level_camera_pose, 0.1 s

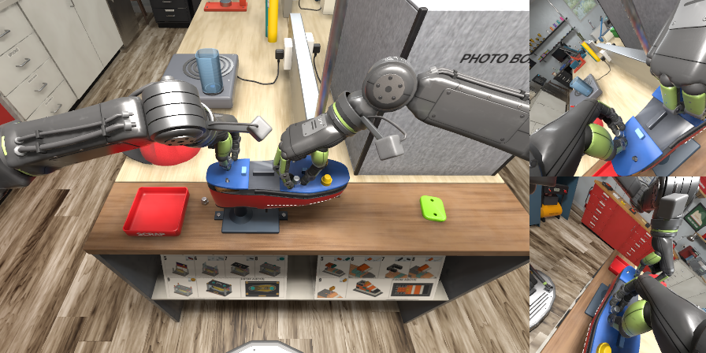R 62 387 317, -3 100 0, -100 -3 1, 10, tips 16 34 124, 25 60 126, 6 58 124, -10 42 57, -22 41 51. L -74 386 367, 1 100 3, -18 3 -98, 11, tips 15 -34 124, 24 -59 125, 6 -60 126, -10 -42 57, -22 -41 52. Base. Head 0 50. Camera 1392, 0 77 64, 100 0 0
R516597329497600500400497501010t500500500i500500500m500500500r500500500l500500500 L482596342501600503482503402011t500500500i500500500m500500500r500500500l500500500 B500500500 E500500

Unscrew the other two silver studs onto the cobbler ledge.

R515597329497600499409497459000t500517494i497489496m500495498l501499501 L482596342499600503525503403000t501484494i498508497m500509496r499499499l501501501
